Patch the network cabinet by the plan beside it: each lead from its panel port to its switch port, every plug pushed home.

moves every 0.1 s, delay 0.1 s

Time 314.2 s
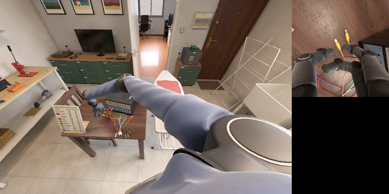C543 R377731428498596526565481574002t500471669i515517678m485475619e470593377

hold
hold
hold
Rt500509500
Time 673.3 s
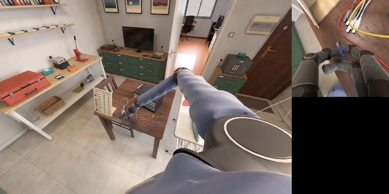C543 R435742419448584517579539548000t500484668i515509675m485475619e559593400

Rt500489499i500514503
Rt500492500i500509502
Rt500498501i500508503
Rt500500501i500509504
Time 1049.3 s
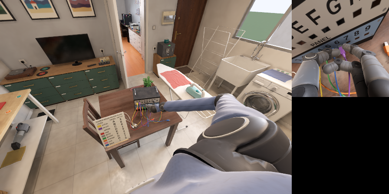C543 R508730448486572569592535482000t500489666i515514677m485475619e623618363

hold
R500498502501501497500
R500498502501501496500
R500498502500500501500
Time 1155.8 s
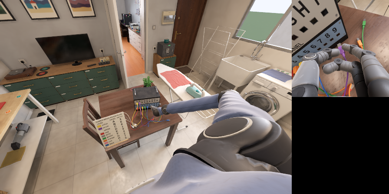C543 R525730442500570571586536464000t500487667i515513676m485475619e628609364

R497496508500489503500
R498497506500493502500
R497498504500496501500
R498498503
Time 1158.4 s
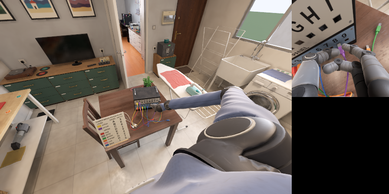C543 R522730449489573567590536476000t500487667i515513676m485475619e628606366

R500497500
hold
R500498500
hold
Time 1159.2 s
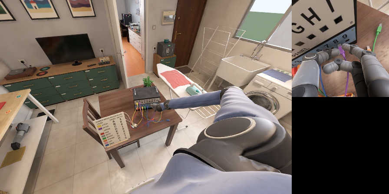C543 R522730450489573567590536476000t500488667i515513676m485475619e628606366

hold
R500498500
hold
R500498501
hold
R500498502
hold
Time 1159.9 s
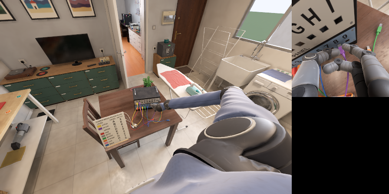C543 R522730450489573567590536476000t500488667i515513676m485475619e628606366

hold
R500498502
hold
hold
hold
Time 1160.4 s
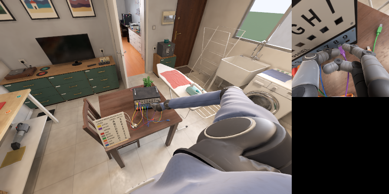C543 R522730451489573567590536476000t500488667i515514676m485475619e628606366

R499499501
hold
R499498501
R499497502
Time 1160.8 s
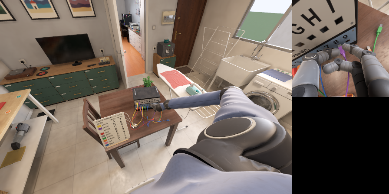C543 R522730451489573567590536476000t500488667i515514676m485475619e627606366

R500497502
hold
R500498502
hold
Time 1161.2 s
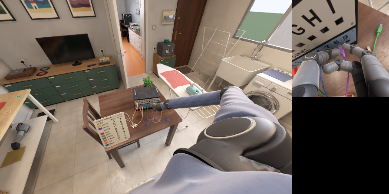C543 R522730451489573567590536476000t500488667i515514676m485475619e628606366

hold
hold
hold
R500499501
R499499501
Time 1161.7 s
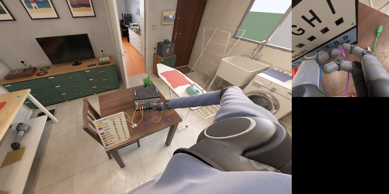C543 R522730451489573567590536476000t500488667i515514676m485475619e627606366

R499498501
R500497501
R500498501
hold
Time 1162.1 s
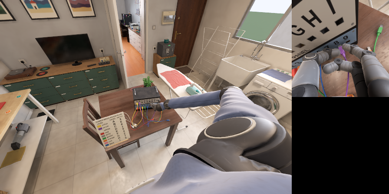C543 R522730451489573567590536476000t500488667i515514676m485475619e627606366

hold
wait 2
Rt500485503i500510500
Rt500487501
Rt500490499i500512501
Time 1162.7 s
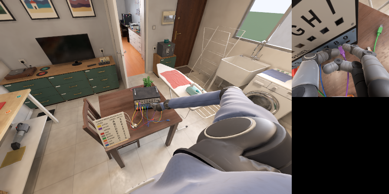C543 R522730451489573567590536476000t500480668i515519675m485475619e627606366

Rt500488500i500508502
Rt500492500i500502502
Rt500495501i500498501
Rt500498500
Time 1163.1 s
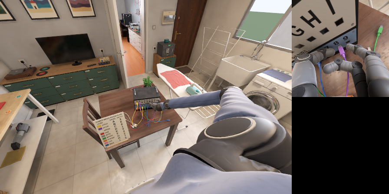C543 R522730451489573567590536476006t500472667i515525677m485475619e627606366

Rt500502499
Rt500504498
Rt500506497
Rt500506497
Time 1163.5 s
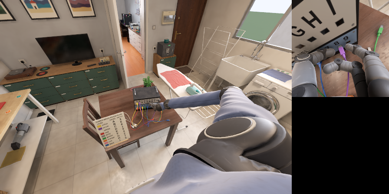C543 R522730451489573567590536476001t500475665i515523677m485475619e627606366

Rt500501501
Rt500497504i500500501
R501495497t500495504
R502493495t500496503
R502492494t500498502i500499500
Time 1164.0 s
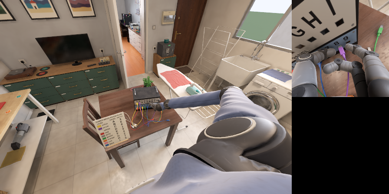C543 R522729451489573567590536476002t500474667i515523678m485475619e628605366

R502492495
R502494497
hold
hold
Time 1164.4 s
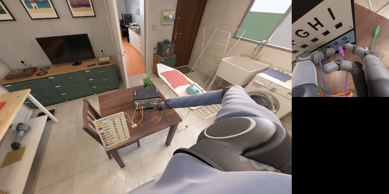C543 R523727450489573567590536476003t500473669i515523678m485475619e629604365

hold
Rt500505500i500492500
hold
hold
hold
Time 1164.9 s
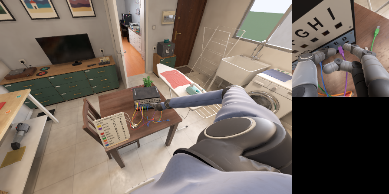C543 R523727450489573567590536476000t500477669i515515678m485475619e629604365

hold
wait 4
R502499499497501510500
R504500500495502521500
R508500500493503530500
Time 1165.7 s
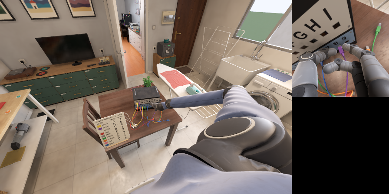C543 R524727450480574565584547472000t500478669i515515678m485475619e633602363

R507501500492502536500
R508501501492502540500
R508503501492503543500
R507504500491503544500
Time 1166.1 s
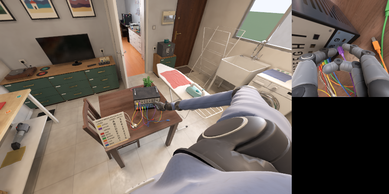C543 R526728451445561558546579461000t500478669i515515678m485475619e640600357

R506505499491503544500
R505506499492503542500
R504507498493503539500
R503506497494503534500
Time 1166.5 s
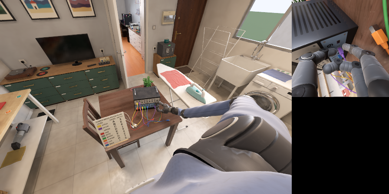C543 R527730451421528555494585448000t500478669i515515678m485475619e637617350

R502504496496502527500
R501502497498502516500
R500500498500501507500
hold
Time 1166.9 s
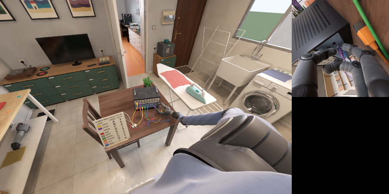C543 R528731450417510555473578444000t500478669i515515678m485475619e631631344

R499499499
R500498499500501501500
R500498499
R500498499500500500500
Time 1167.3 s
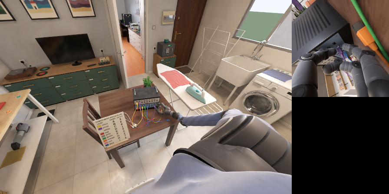C543 R527731450417509556471578444000t500478669i515515678m485475619e631632343

hold
hold
R497497498501501500500
R494495498502501501500
